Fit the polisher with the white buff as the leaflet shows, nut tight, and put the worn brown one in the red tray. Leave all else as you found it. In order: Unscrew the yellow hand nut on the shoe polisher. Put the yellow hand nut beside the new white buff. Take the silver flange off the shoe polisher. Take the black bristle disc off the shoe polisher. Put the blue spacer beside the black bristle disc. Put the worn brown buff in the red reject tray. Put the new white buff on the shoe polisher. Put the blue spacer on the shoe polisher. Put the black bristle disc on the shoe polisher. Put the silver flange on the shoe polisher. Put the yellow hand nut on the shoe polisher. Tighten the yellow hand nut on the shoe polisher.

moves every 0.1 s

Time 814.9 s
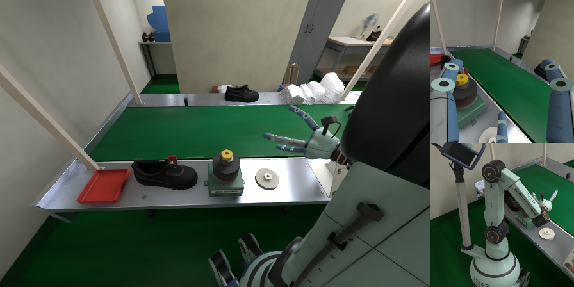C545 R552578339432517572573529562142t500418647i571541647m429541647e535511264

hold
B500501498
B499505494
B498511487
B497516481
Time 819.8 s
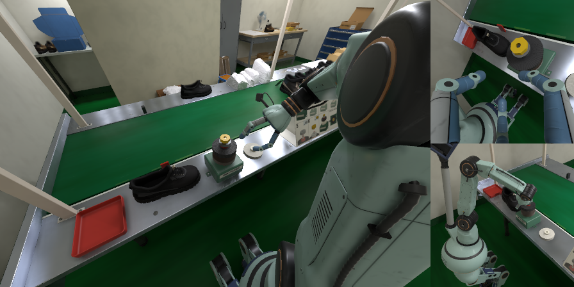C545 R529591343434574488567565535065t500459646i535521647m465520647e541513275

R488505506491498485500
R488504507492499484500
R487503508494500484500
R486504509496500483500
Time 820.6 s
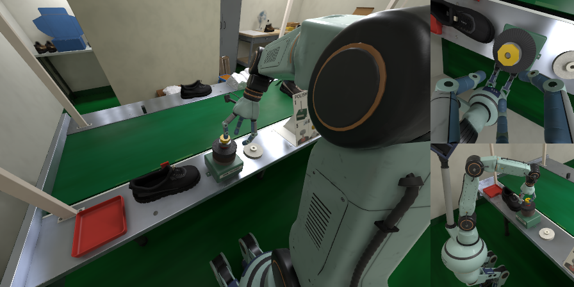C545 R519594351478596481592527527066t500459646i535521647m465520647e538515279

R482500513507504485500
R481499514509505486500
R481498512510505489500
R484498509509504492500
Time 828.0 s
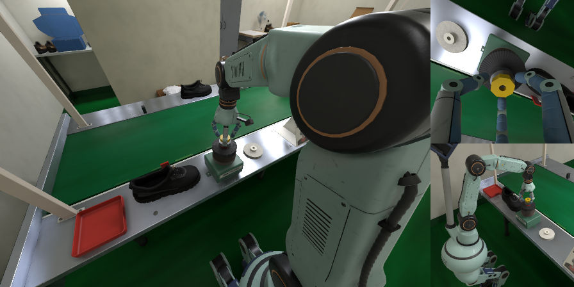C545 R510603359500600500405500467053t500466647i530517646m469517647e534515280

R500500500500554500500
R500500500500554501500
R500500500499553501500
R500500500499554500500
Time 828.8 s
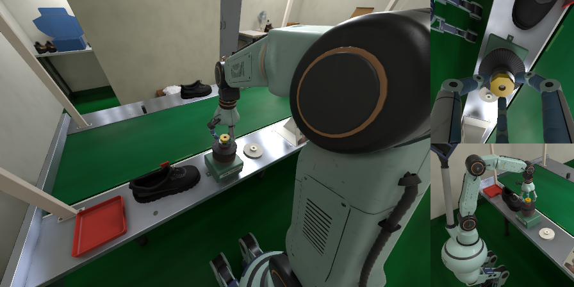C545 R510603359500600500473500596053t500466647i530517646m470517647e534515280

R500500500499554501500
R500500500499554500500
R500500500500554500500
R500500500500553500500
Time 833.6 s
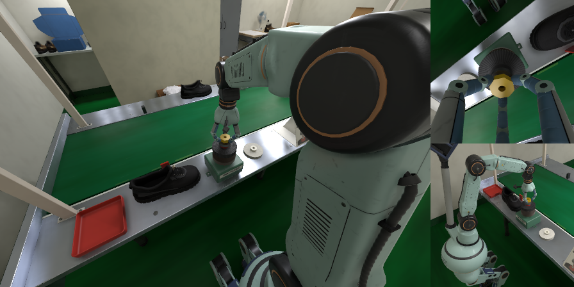C545 R510603359500600500413500549036t500474646i522513646m478514646e534515280

R501500500501447500500
R501500500500447500500
R500500500500448500500
R500500500501448500500
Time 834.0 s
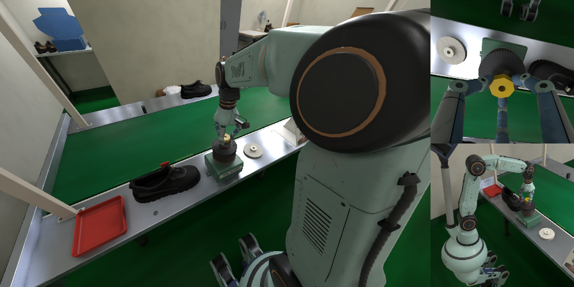C545 R510603359500600500404500472036t500474646i522513646m478513646e534515280

R501500500501448500500
R500500500501448500500i485485491m515487492
R500500501501447500500
R500500501501447500500
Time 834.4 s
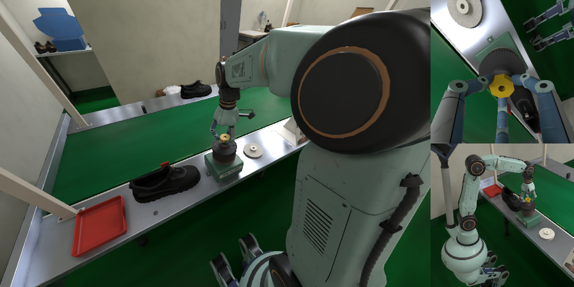C545 R510603359500600500444500417036t500474646i522513646m478513646e534515280

R500500501500448500500
R500500501500451500500
R500500501501469500500
R500500501501489500500
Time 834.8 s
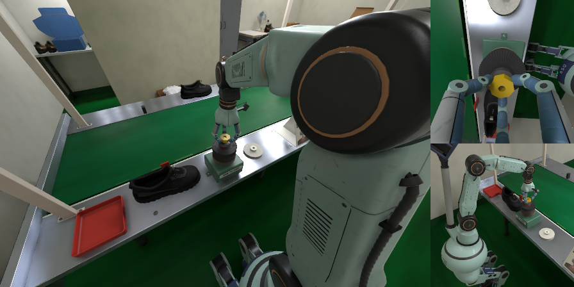C545 R510603359500600500507500400036t500474646i522513646m478513646e534515280

R500500501500498500500
hold
hold
R500500501500502500500t500512495i488490494m511490494
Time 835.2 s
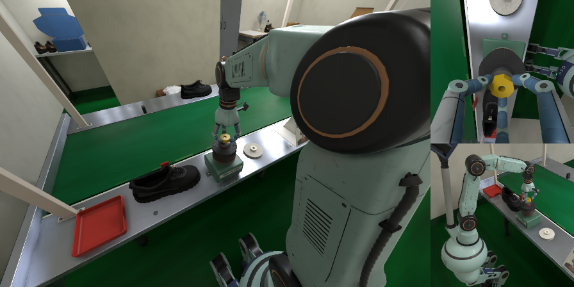C545 R510603359500600500508500400036t500474646i522513646m478513646e534515280

R500500501500504500500t500504499i496496499m504497499
R500500501500512500500t500499500i501501500m499500500
R500500501500522500500t500497500i503502500m497501500
R500501501500535500500t500495500i504502500m496502500
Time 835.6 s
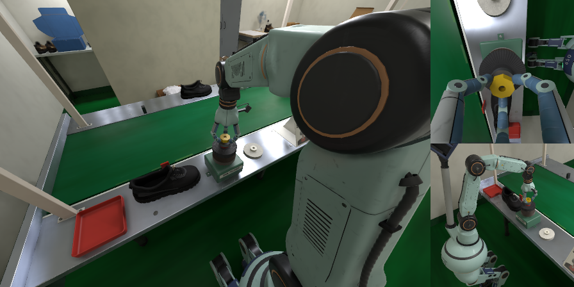C545 R510603359500600500484500401041t500472647i525515646m476516647e534515280

R500501500500547501500t500492500i507504500m493502500
R500500500499553501500t500494500i505502500m494502500
R500500500499554500500t500497500m496501500
R500500500499554500500
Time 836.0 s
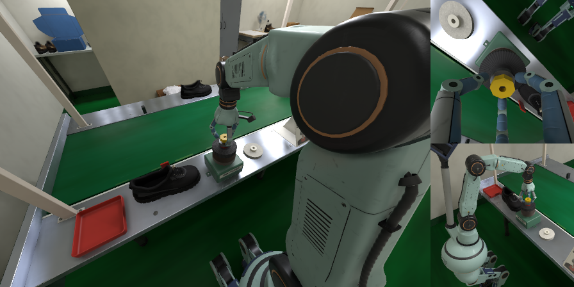C545 R510603359500600500419500442053t500465647i530517646m470517647e534515280

R500500500500554500500
R500500500500554500500
R500500500499554500500
R500500500499553500500
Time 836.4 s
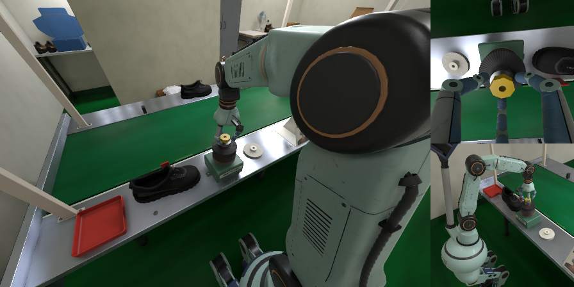C545 R510603359500600500402500519053t500465647i530517646m470517647e534515280

R500500500499554500500
R500500500500555501500
R500500500500553501500
R500500500500554500500
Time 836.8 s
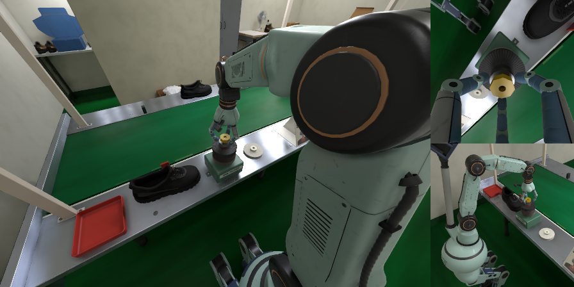C545 R510603359500600500446500584053t500465647i530517646m470517647e534515280

R500500500499554500500
R500500500499553500500
R500500500500554500500
R500500500500554501500
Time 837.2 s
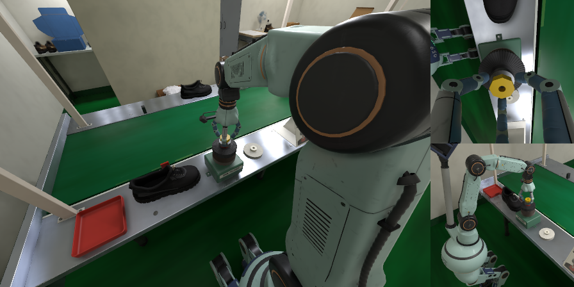C545 R510603359501600500515500599053t500465647i530517646m470517647e534515280

R500500500500553501500
R500500500499554500500
R500500500499554500500
R500500500500554500500
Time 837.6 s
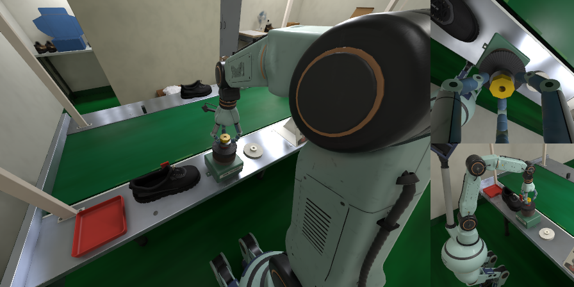C545 R510603359500600499587500549053t500465647i530517646m470517647e534515280

R500500500500554500500
R500500500500554500500
R500500500500553500500
R500500500500554501500
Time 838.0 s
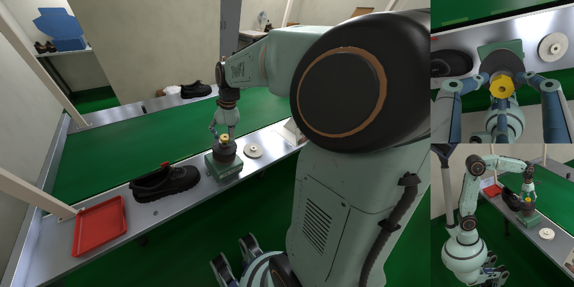C545 R510603359500600500596500471053t500465647i530517646m470517647e534515280

R500500500499555501500
R500500500499554500500
R500500500499550500500
R500500500500531500500
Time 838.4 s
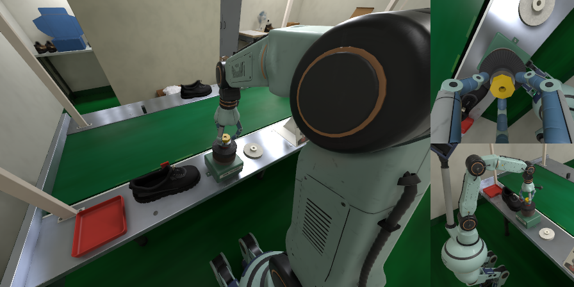C545 R510603359500600500550500414053t500465647i530517646m470517647e534515280

hold
R499500500500502500500
hold
R500500500
Rt500505500i496498500m505498500
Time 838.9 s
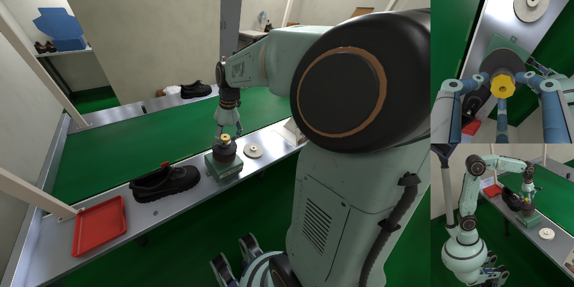C545 R510603359500600500546500411053t500465647i530517646m470517647e534515280

R500500500500499500500
R500500500500498500500t500505500m505497500
R500500500500495500500t500505500i496498500m505497500
R500500500500491500500t500505500i496498500m505497500
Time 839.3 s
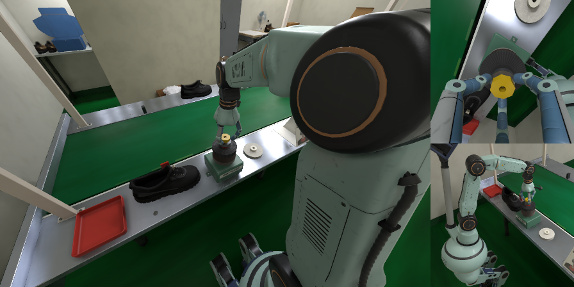C545 R510603359500600500550500413043t500471647i526515646m475515647e534515280

R500500500500481499500t500505500i496498500m501500500
R500500500500471499500t500501500i496498500
R501500500501460500500t500504498i496497498m507497497
R501500500501452500500t500509496i490493495m515493494
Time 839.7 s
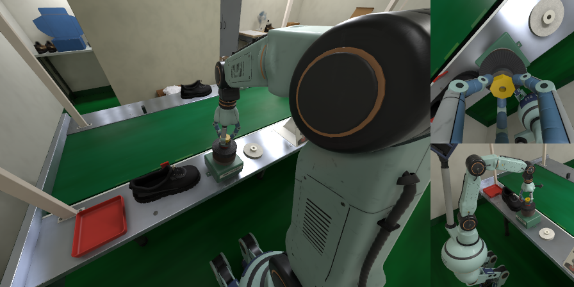C545 R510603359500600500581500441039t500473647i523514647m474514647e534515280

R500500500500448500500t500513495i487491494m519491492
R500499500500447500500t500514495i486490494m520491492
R500499500501447500500t500515494i484489492m521490491
R500499500501447500500t500515494i483489492m522490490
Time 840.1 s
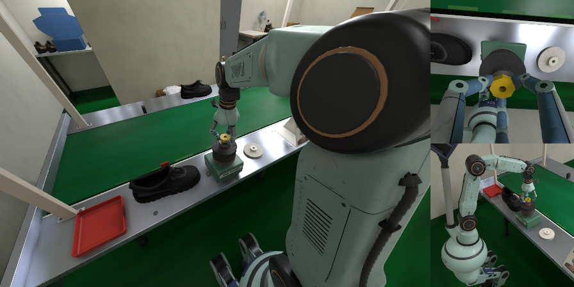C545 R510603359500600500600500506037t500475646i523513646m476513647e534515280

R500499501500447500500
R500499501500448500500
R500499501501447500500
R500499501501448500500
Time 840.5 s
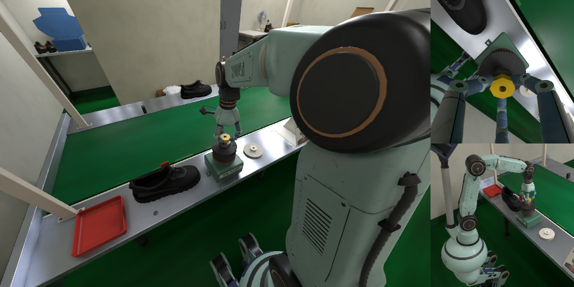C545 R510603359500600500558500581036t500475646i523513646m476513646e534515280

R500499501501447500500
R500499501501447500500
R500499501501447500500
R499499501500447500500
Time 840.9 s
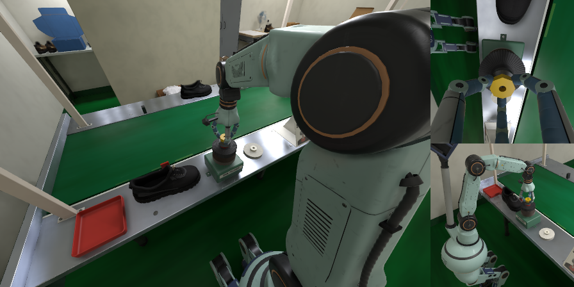C545 R511603359500600500494500600036t500475646i523513646m477512646e534515280

R499499500500447499500
R499499500501447500500
R499499500501447500500
R500499500501448500500
